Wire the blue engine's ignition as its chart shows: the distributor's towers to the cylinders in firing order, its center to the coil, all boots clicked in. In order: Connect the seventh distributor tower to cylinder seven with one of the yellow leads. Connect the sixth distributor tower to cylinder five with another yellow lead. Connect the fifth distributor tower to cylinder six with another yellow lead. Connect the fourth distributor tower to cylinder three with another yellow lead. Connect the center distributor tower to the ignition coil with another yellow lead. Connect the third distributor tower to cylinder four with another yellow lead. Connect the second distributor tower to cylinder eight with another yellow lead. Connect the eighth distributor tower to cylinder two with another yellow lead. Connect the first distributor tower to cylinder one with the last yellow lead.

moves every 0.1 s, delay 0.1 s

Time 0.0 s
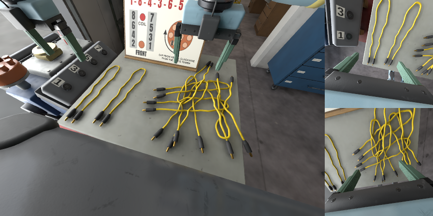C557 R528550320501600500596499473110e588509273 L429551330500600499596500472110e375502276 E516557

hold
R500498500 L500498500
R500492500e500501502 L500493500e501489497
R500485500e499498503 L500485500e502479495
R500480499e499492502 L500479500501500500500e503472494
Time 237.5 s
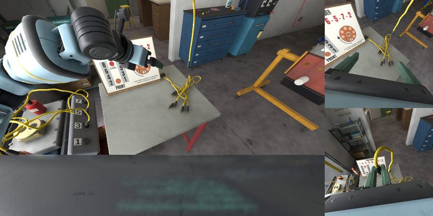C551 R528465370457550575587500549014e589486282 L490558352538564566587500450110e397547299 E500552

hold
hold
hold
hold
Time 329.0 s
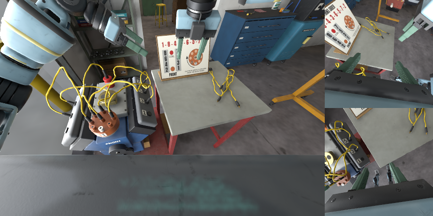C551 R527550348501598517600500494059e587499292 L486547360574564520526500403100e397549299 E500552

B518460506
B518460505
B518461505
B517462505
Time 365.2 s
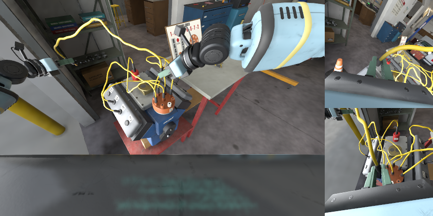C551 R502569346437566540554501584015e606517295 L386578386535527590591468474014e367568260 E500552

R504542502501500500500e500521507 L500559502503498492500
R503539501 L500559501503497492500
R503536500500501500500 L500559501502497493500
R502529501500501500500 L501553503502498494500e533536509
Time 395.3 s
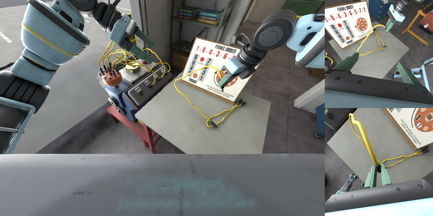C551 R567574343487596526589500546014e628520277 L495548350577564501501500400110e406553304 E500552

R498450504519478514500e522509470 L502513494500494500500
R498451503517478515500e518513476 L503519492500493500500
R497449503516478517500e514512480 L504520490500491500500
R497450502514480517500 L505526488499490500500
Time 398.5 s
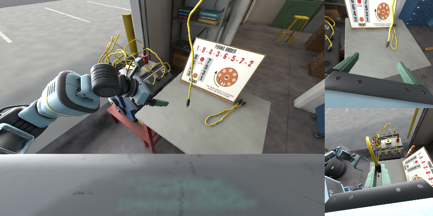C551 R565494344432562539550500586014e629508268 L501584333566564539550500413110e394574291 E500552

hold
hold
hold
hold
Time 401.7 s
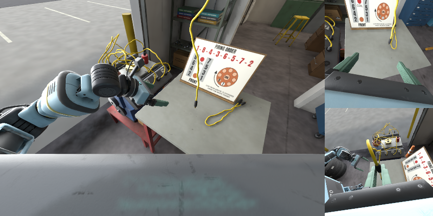C551 R565494344432562539550500587014e629508268 L501584333566564539550500413110e394574291 E500552

hold
hold
hold
hold
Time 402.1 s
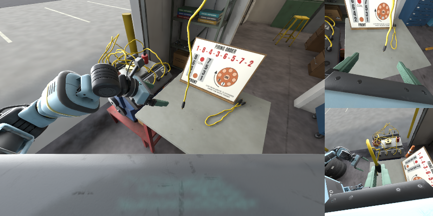C551 R565494344432562539550500587014e629508268 L501584333566564539550500413110e394574291 E500552

hold
hold
hold
hold
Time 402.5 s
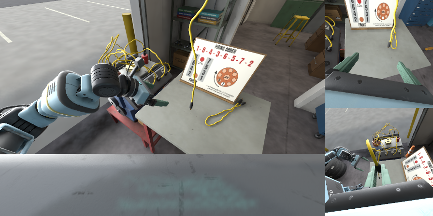C551 R565494344432562539550500587014e629508268 L501584333566564539550500413110e394574291 E500552

hold
hold
hold
hold
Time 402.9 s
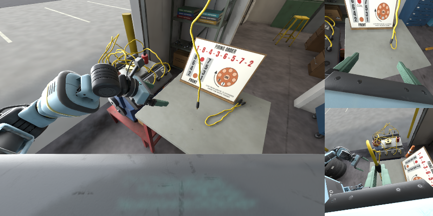C551 R565494344432562539550500587014e629508268 L501584333566564539550500413110e394574291 E500552

hold
hold
hold
hold
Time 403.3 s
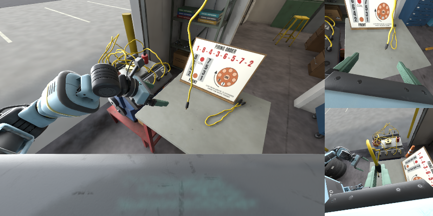C551 R565494344432562539550500587014e629508268 L501584333566564539550500413110e394574291 E500552

hold
hold
hold
hold
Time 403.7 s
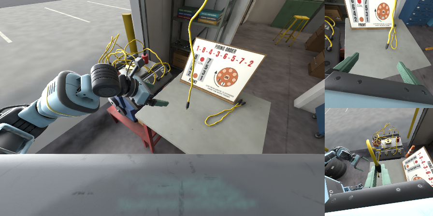C551 R565494344432562539550500587014e629508268 L501584333566564539550500413110e394574291 E500552

hold
hold
hold
hold
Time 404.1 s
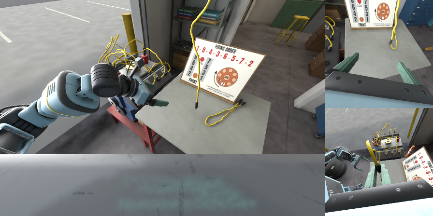C551 R565494344432562539550500587014e629508268 L501584333566564539550500413110e394574291 E500552

hold
hold
hold
hold
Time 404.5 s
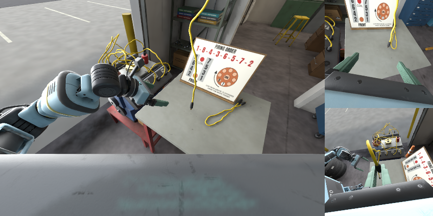C551 R565494344432562539550500587014e629508268 L501584333566564539550500413110e394574291 E500552

hold
hold
hold
hold
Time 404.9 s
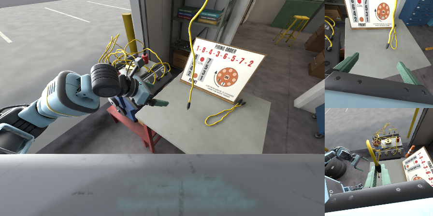C551 R565494344432562539550500587014e629508268 L501584333566564539550500413110e394574291 E500552

hold
hold
hold
hold
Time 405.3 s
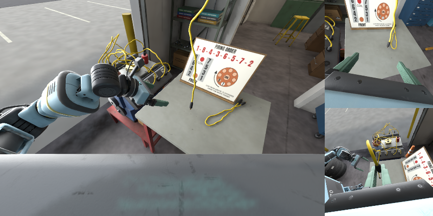C551 R565494344432562539550500587014e629508268 L501584333566564539550500413110e394574291 E500552

hold
hold
L506507501500502500500
L514515503500505500500
L524528505500509500500
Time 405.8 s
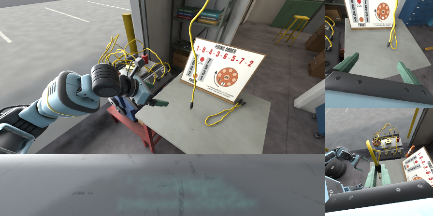C551 R565494344432562539550500587014e629508268 L502585333567564538549500413110e395574292 E500552

L532537507500512500500
L537542507500513500500
L538539508500512500500
L537533508500509500500e532509510
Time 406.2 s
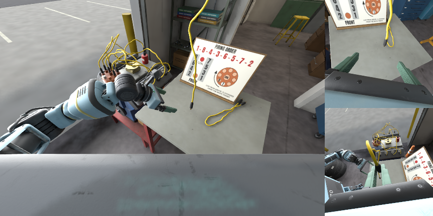C551 R565494344433563539550500586014e629508268 L515600335572564526534500406110e405581294 E500552

L534525508500505500469
L531518508
L528514507
L523509506
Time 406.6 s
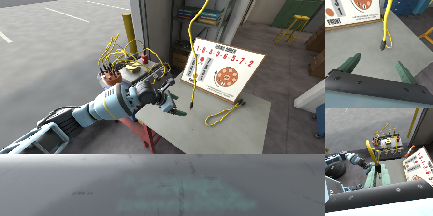C551 R565494344433563539550500586014e629508268 L530612339574564519525500403093e418585298 E500552

L516506505
L510503504
L505501502
L503500500
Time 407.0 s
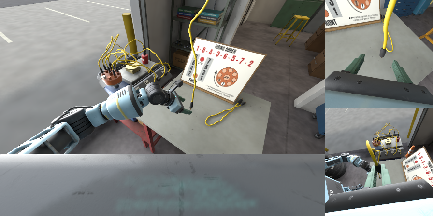C551 R565494344432562539550500587014e629508268 L537615341574564520526500403079e426586299 E500552

hold
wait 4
L500499500
hold
hold
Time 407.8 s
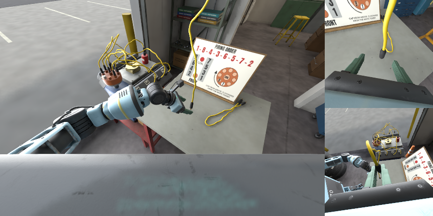C551 R565494344432562539550500587014e629508268 L538615341574564520526500403079e427586299 E500552

hold
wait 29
L505498500497500499500
L511497500494500497460
L513496500493500497460
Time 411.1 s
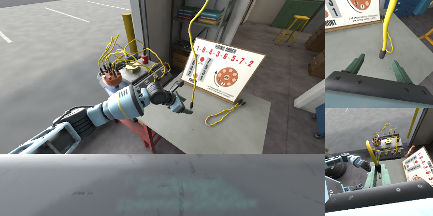C551 R565494344432562539550500587014e629508268 L539614341574564519526498403079e428586299 E500552

L512497500493500497463
L508497500
L503499500
L500500500500500500500
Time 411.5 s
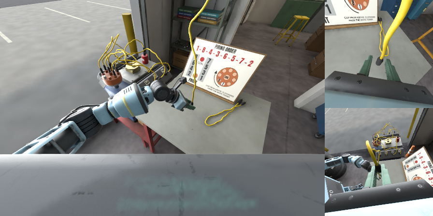C551 R565494344432562539550500587014e629508268 L544613341577563513526489404035e432586300 E500552

L499500500500500500465
hold
hold
hold
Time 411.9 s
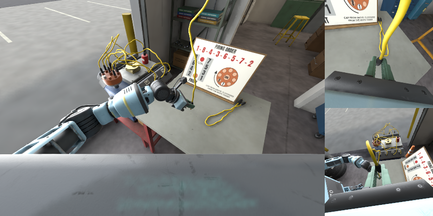C551 R565494344432562539550500587014e629508268 L544613341577563513526489404015e432586300 E500552

hold
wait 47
R497502500 L492496504499498500500
R493505500500501500500 L482491508497495500500
R487509501 L467484513495492500500
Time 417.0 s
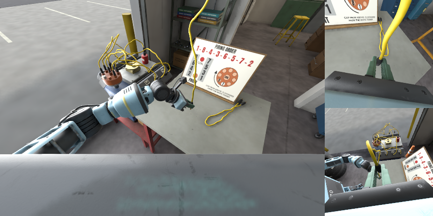C551 R565495344432562539550500587014e629508268 L542612341577563514527488404014e431585300 E500552

R481513502500502500500 L456479517494489500500
R474518502500503500500 L449475520493487499500e462486498
R471521501500503500500 L447474521493487498500
R470522501500503500500e497498504 L446474521493487498500
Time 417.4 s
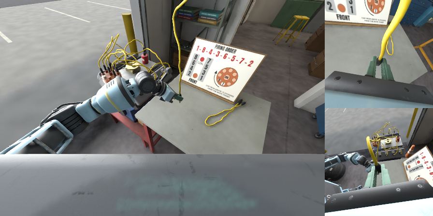C551 R557500345434563541553500585014e629509269 L525604348574564520541480411014e418582299 E500552

R469522502500503500500e496497505 L447474521493486498500
R469522502500503500500e494496507 L447473521493486498500
R469525502499503500500e493498509 L447476521493487498500
R469522501500503500500e492496509 L447474522494487497500
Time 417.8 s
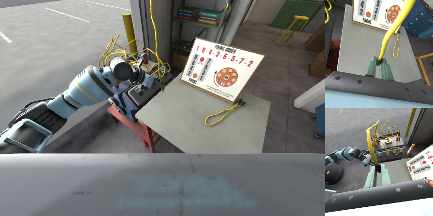C551 R544511346436563544557500582014e627509272 L502593358571564528558470424014e404576297 E500552

R469522501500503500500e490495509 L446474521494486496500
R469522502500503500500e488494510 L446474521494486496500
R469522502500503500500e486493511 L446473521494486496500
R469524502500503500500e484493512 L447474521494487496500
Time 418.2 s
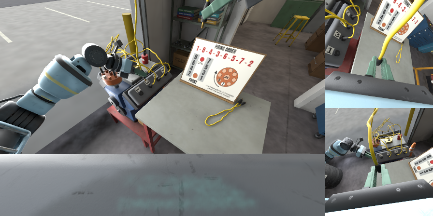C551 R530520347438564547561500580014e623506275 L479581368568564537570460440014e393569292 E500552

R469523502500503500500e483492512 L447474521494487495500
R469521501501503500500 L447473521495486495500
R469522501501503500500 L446473521495486495500
R469523501500503500500 L446473521495486494500
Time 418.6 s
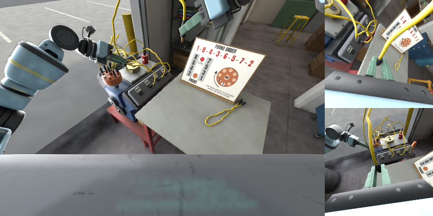C551 R517530347441564549564500577014e615503280 L456570376564563544577451459014e386563289 E500552

R469523502500503500500 L447474521496486494500
R469522502500503500500e470489512 L447475521496486494500
R471522501500503500500e470490510 L447474521496486494500
R474518501500503500500e474493510 L448474520497486494500
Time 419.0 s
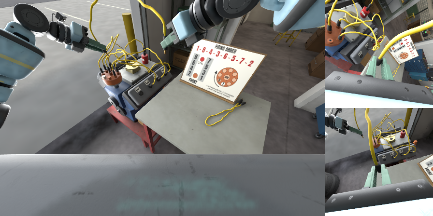C551 R503540348443564552568500574014e604499286 L433559386559561553579442479014e384557288 E500552

R479516501500503500500e478499510 L452477519498487494500e502480505
R486509501 L463481515499490495500
R491505500 L476486510499494497500
R496506500 L490497505499497499500
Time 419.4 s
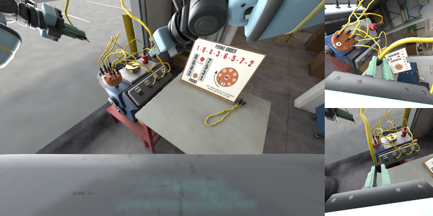C551 R494546349445564554570500571014e595497290 L412548394554558561575434495014e385548290 E500552

L497498502
hold
hold
hold
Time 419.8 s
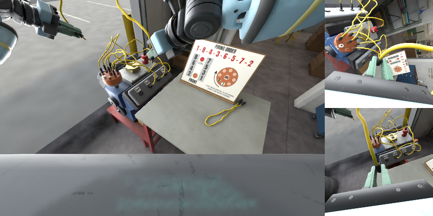C551 R493548349445564554570500571014e593498291 L410547395553558562575434498014e386547291 E500552

hold
R501499500
hold
hold
hold
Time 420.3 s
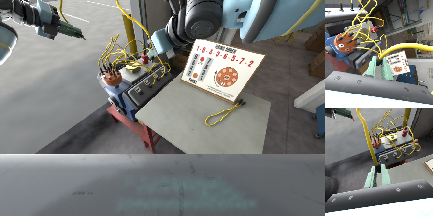C551 R493548349445564554570500571014e593498291 L410547395553558562575434498014e386547291 E500552

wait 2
B500501500
B501503499
B502506498
B503508497
B503510496
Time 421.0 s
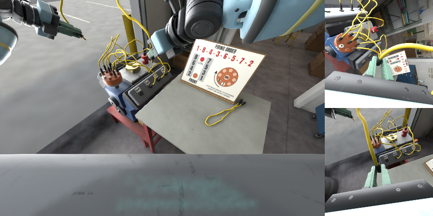C551 R493548349445564554570500571014e593498291 L410547395553558562575434498014e385547291 E500552

B504513495
R500499499 B504515494
B505517494
B506520493
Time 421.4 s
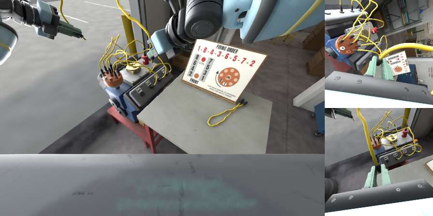C551 R493548349445564554570500571014e593498291 L410547395553558562575434498014e385547291 E500552

B507522492
B507523491
B508525491
R500500500 B509527490
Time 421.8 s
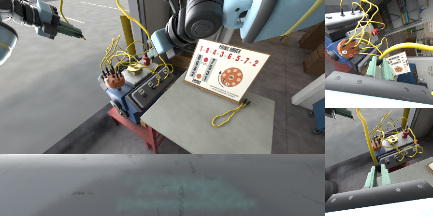C551 R493548349445564554570500571014e594498291 L410547395553558562575434498014e386547291 E500552

B509529490
B509531489
B510533488
B511534488
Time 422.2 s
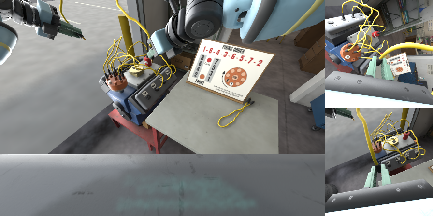C551 R493548349445564554570500571014e593498291 L410547395553558562575434498014e385547291 E500552

B511535488
B511536487
B512537486
B512538486
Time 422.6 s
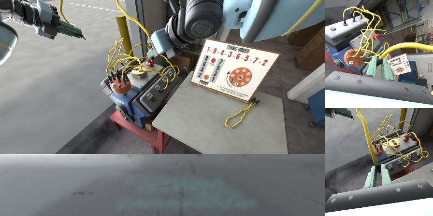C551 R493548349445564554570500571014e593498291 L410547395553558562575434498014e385547291 E500552

B512539486
B512539485
B513539485
B513540485
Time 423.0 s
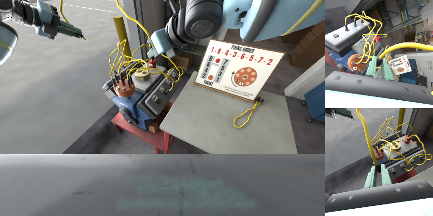C551 R493548349445564554570500571014e594498291 L410547395553558562575434498014e386547291 E500552

B513541486
B512541486
B512540485
B513540485
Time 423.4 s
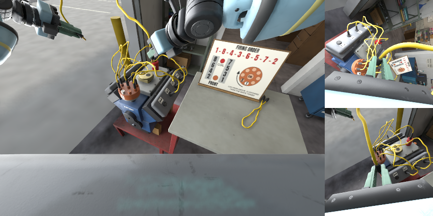C551 R493548349445564554570500571014e594498291 L410547395553558562575434498014e386547291 E500552

B513540485
B512539486
B512538486
B512538486
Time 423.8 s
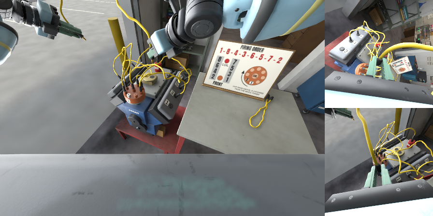C551 R493548349445564554570500571014e593498291 L410548395553558562575434498014e386547291 E500552

B512537487
B511536487
B511535487
B510533488
